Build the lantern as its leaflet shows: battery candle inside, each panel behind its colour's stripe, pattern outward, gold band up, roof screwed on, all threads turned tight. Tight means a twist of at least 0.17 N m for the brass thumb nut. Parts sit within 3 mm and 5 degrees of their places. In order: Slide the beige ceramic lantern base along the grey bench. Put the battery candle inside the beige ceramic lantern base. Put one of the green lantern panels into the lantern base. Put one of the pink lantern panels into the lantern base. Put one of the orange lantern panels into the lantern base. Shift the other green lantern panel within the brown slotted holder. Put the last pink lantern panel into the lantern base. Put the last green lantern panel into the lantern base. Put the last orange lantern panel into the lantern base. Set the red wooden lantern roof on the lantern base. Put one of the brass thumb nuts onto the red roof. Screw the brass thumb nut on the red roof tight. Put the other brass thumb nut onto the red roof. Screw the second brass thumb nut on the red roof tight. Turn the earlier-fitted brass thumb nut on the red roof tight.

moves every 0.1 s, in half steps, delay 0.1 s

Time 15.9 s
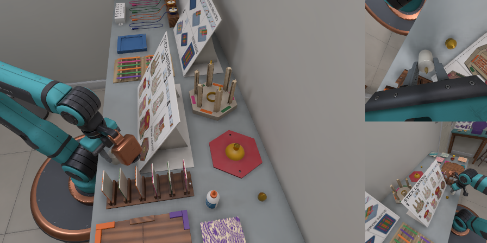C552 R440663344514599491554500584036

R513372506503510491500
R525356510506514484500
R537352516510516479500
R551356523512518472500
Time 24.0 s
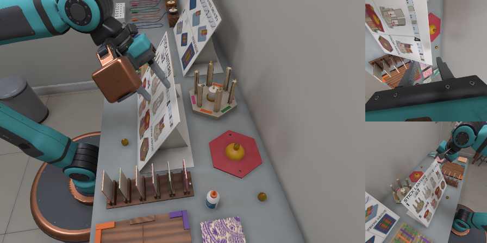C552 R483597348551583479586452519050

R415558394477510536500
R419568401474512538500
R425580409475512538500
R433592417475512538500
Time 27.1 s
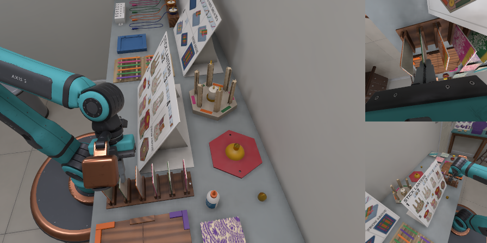C552 R455646314507586449599500514003

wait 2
R500472500
R500440500
R500406502502496500500
R502388504502490502500
R507370511506482501500
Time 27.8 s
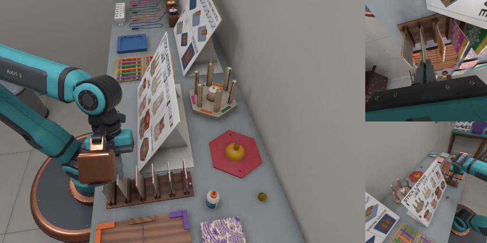C552 R455638314507586449599500514003

R514360518506476499500
R522358526509468495500
R528364534509462494500
R536374543511458490500
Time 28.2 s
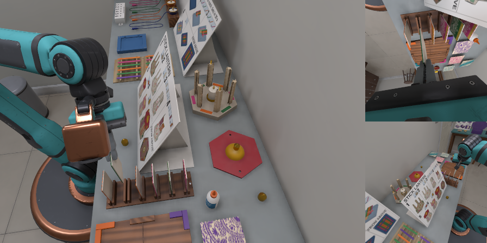C552 R457614317514588454596499528003

R544384550508454488500
R553398560508450486500
R560410568505446485500
R567424575503444483500
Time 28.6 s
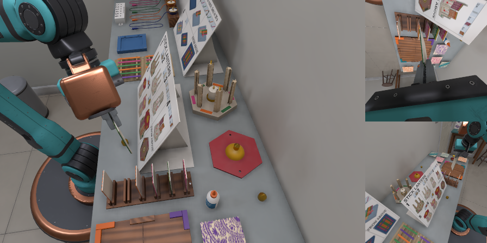C552 R465592325531589465584492553003

R573434580502442484500
R580444585499442483500
R585454590497442486500
R591466594494442487500
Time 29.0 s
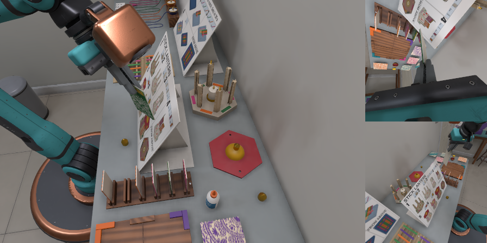C552 R477580339548585480559485579003

R595476596492442488500
R598488597492442489500
R599496599490444491500
R599506599490446495500
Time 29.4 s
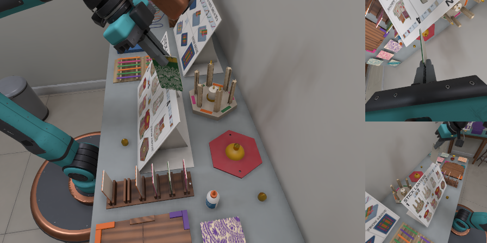C552 R494574356559581495527487595003

R600514598489446498500
R600524597490446499500
R599532595490448503500
R597542591490448504500
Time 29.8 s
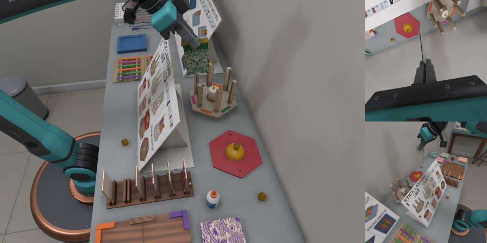C552 R511576373559580508493494600003

R595552589491450507500
R590564584493450507500
R583578577493452509500
R571592564495454507500
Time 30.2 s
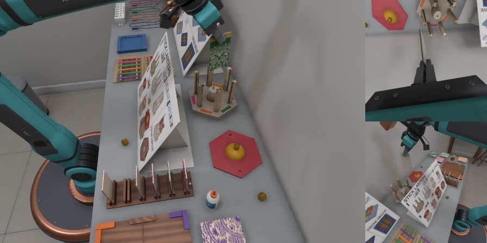C552 R529585389552583521463500593003

R556600551498460505500
R537594533498474504500
R517578518500488504500
R504548505501496503500
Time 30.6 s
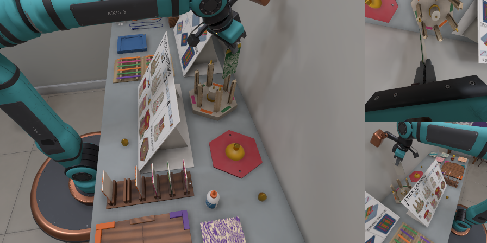C552 R540601399542586530441501581003

hold
R498504499
hold
hold
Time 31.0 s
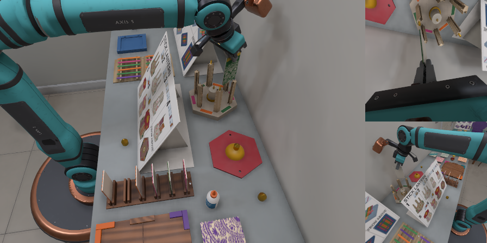C552 R541608400540586531440500580003

hold
hold
R496496499
hold
hold
R497496498
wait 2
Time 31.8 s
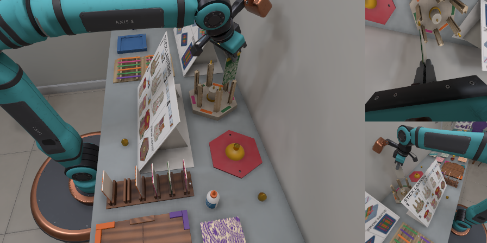C552 R541608400540586531440500580003

R497500500
R496504499
R496514499
R497522498
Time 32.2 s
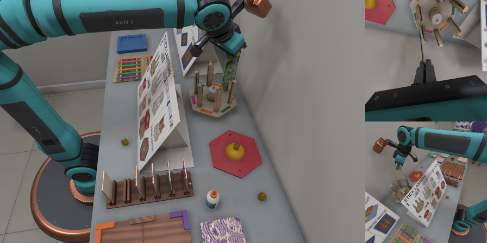C552 R541608399540586531440500580003

R498530499
R498530499
R497520500
hold
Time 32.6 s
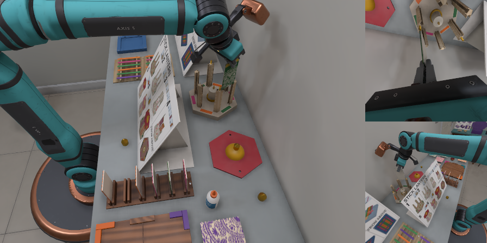C552 R541614399540586531440500580003

R496500499498500499500
hold
hold
R498526499
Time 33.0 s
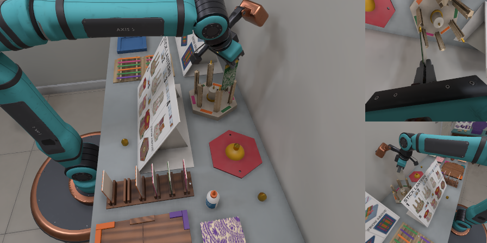C552 R540614399541586530440500580003

R498556499
R498588499
R498600499
R497596498
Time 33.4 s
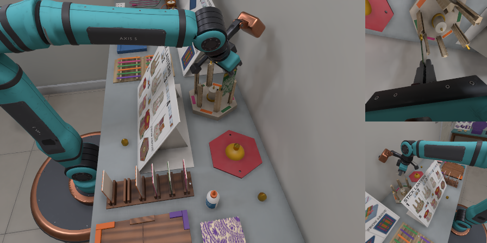C552 R541625399541586531440500580003

R496582499
R497558498
R498540499
R498520499
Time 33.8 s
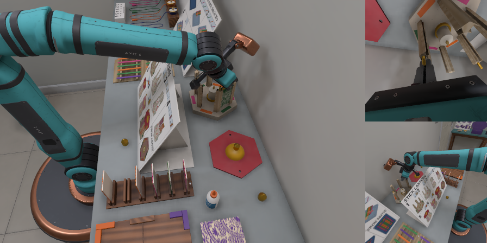C552 R540640399541586531440500580003

hold
hold
hold
R498500499500500500519
hold
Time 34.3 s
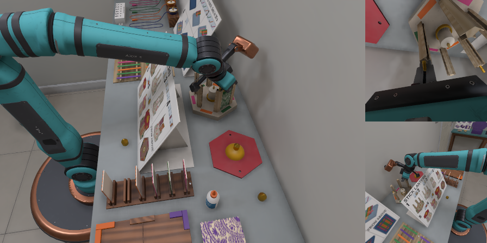C552 R540641399541586531440500580003

hold
hold
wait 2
R497470500
R496438499500502500503
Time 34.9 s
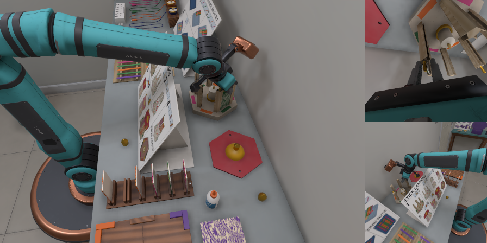C552 R541642399541586531440500580022

R490404490500510500500
R482386477501520498500
R469382460502532494500
R455388443504542490500
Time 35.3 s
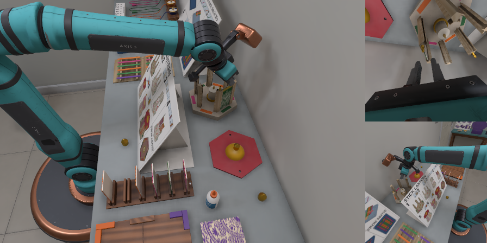C552 R539628398543586529444500583025

R444404428504550489500
R436416419508554488500
R432430413511556489500
R428438407513556491500
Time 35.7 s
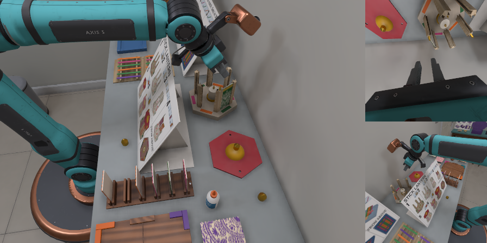C552 R531610386554582517470500595025

R425448401515556495500
R422454396516556498500
R419464395520558500500
R417472394522558504500
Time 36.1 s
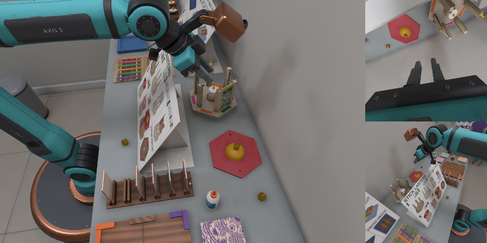C552 R518600369561579505504490599025

R417484394524560510500
R418492395525560516500
R421504397525560521500
R425514401524560526500
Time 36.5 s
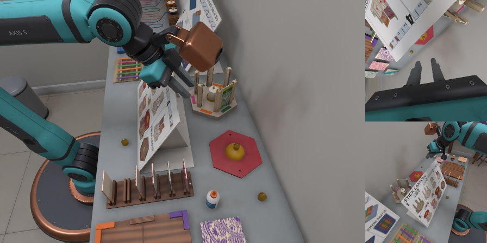C552 R503596350558581496540476589025

R427528406522560531500
R431538412520560535500
R436554420518558538500
R444570427515556538500
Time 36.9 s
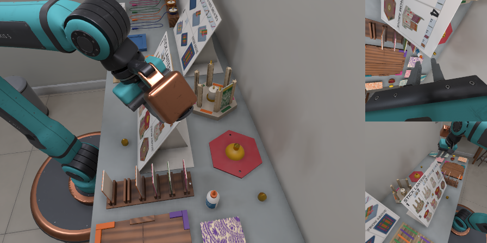C552 R490600333541591491573474564025

R452590439510554538500
R458604447508550536500
R467618461504544530500
R476622473502536524500
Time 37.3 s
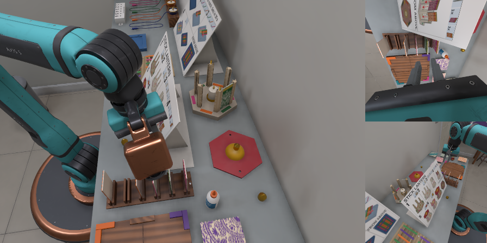C552 R481615321516598489594489533025

R485610486500526516500
R493584494498516510500
R496548499
hold
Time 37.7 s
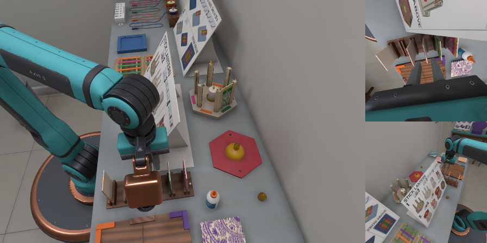C552 R478635317502599488599500515025

hold
hold
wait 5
R500518502
R500538502
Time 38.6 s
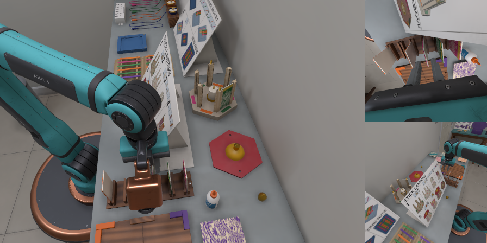C552 R478637317502599488599500514025

R498554502
R498550502
R496532501
R498514500
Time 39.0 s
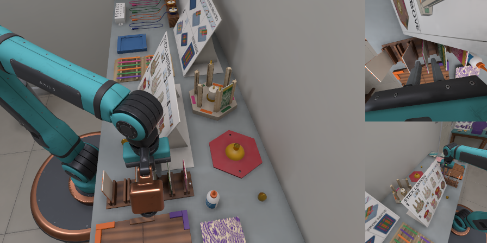C552 R478645317501599488599500514025

R498502500
hold
hold
R498498502500500500475
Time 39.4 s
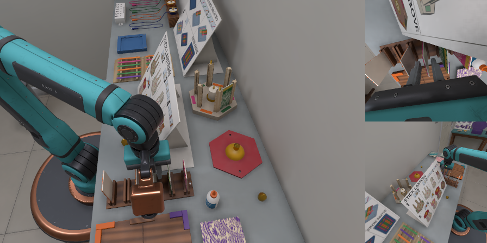C552 R478648317502599488599500514025

hold
hold
hold
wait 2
R500470500
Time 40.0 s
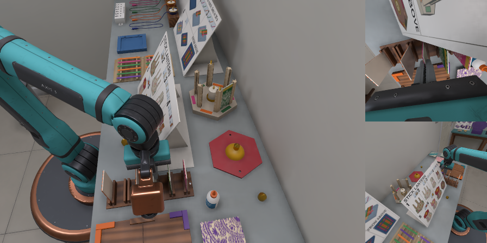C552 R478648317502599488599500514003

R500440500
R500404500500496500500
R500386502500488500500
R502366502500480498500
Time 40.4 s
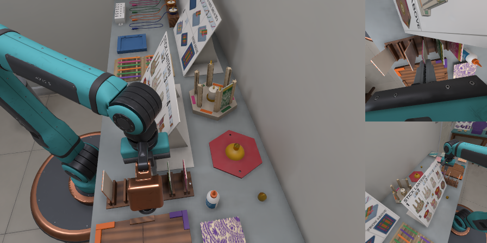C552 R478636317502599488599500515003

R505354505501472494500
R511348508500466490500
R518352513499458487500
R524360518497452482500
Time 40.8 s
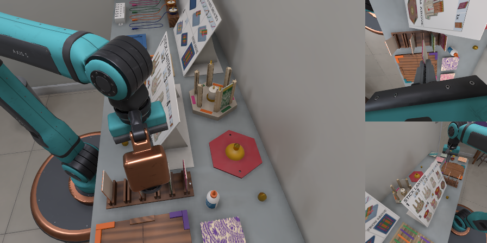C552 R479611318508599489594496533003

R531370525495444479500
R538382531491438476500
R546394541487432474500
R553410549483428473500
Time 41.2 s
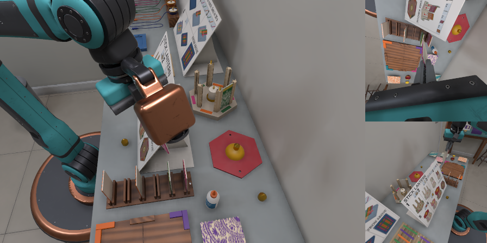C552 R485588322523597490576488564003

R559424560479424473500
R563438570475422477500
R567450578472422480500
R570464586470422486500
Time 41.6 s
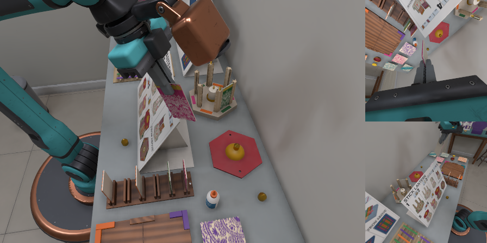C552 R496574333541591492537491593003

R572474593469422490500
R574486598468424495500
R573494603468426497500
R571500607470428504500
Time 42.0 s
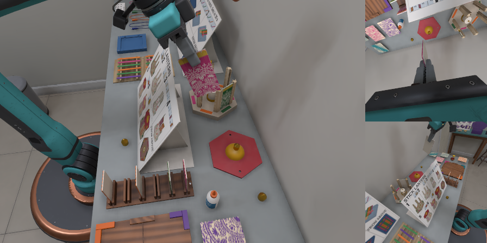C552 R509570349549587496490510599003

R569506610471428508500
R568510609474430512500
R565516610475432514500
R564522610479432518500
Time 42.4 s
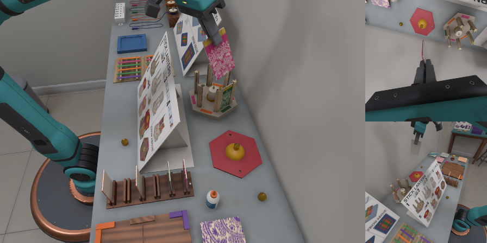C552 R522571368545589500448526582003

R561528609481434521500
R558532607485434524500
R555538606487436525500
R552546603491438526500
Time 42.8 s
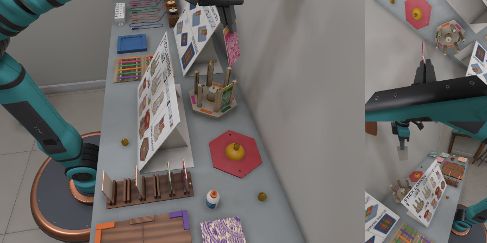C552 R533576387532595504417525550003

R549556601495438528500
R544566594497440529500
R539578586500442527500
R531594571503446524500
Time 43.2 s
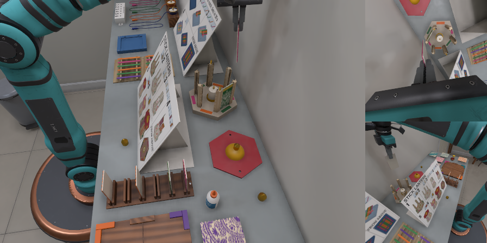C552 R542586405513599509402511515003

R522604556504454518500
R513598534502468512500
R505578518502484506500
R499546506
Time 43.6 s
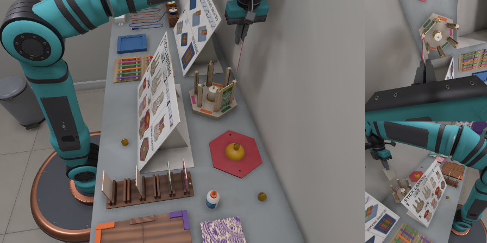C552 R546605414499599511401501489003

hold
hold
hold
hold
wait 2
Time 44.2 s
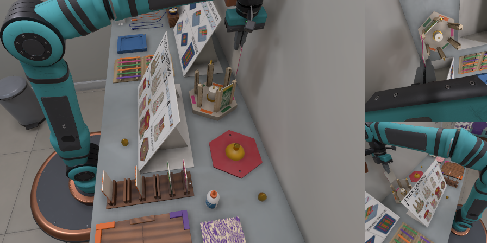C552 R546609415499599512401500488003

R496496498
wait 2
R496510498
R496524498
R498534498
R498532500
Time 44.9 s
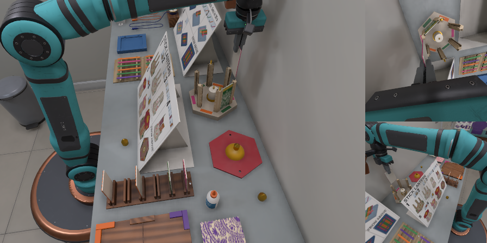C552 R546612414499599512401500488003

R498520500
hold
hold
hold
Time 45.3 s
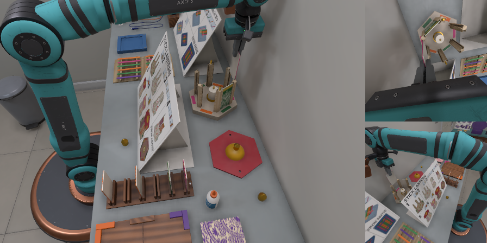C552 R546615415498599512401500488003

R496526498
R498556498
R498588500
R498600500
R496596500
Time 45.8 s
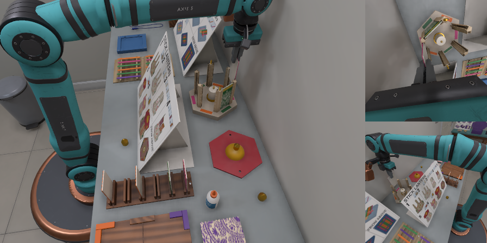C552 R546624414498599512401500488003

R496580498
R498558498
R498540498
R498520500
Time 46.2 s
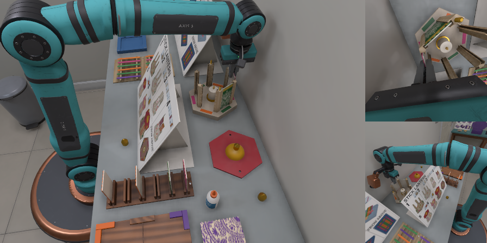C552 R546640414499599512401500488003

hold
hold
R498498500500500500519
hold
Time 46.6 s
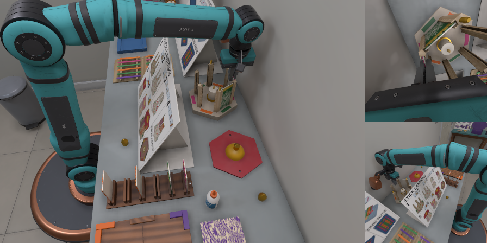C552 R546643414499599512401500488003

hold
hold
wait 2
R498470498
R496440498500500498503
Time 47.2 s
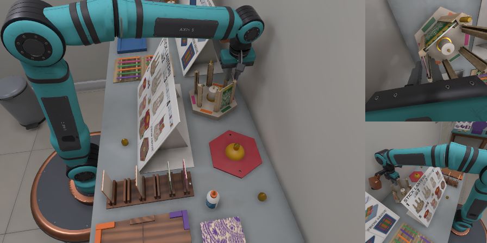C552 R546643415498599512401500488022

R494404497501500490500
R488386497504500480500
R477380491506502468500
R465388488507502459500
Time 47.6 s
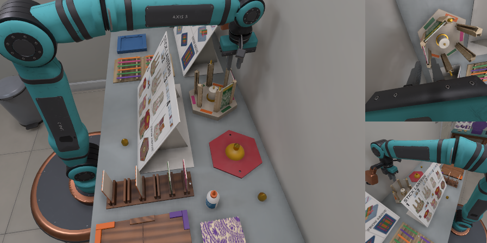C552 R545626414506599513401507488025

R450404482508504449500
R440422479508504445500
R430442475508504444500
R430456476509502449500
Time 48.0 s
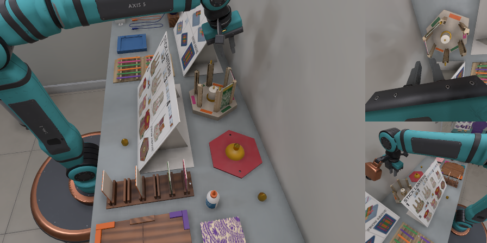C552 R537610411536592517408538491025

R442470479508502456500
R459480485505502466500
R478490492503502480500
R490496497
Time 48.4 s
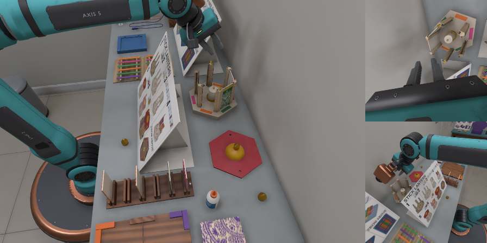C552 R527605408558579520420560494025

hold
hold
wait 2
B500499500
B502495500
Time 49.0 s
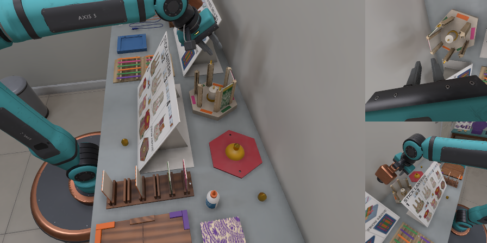C552 R527605407559578520421561495025

B504487500
B507478500
B510468500
B512460500
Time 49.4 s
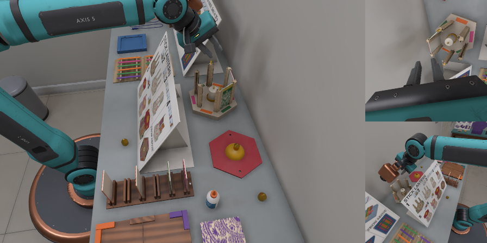C552 R526605403559578520421561495025

B514452500
B516446500
B519440501
B520436501
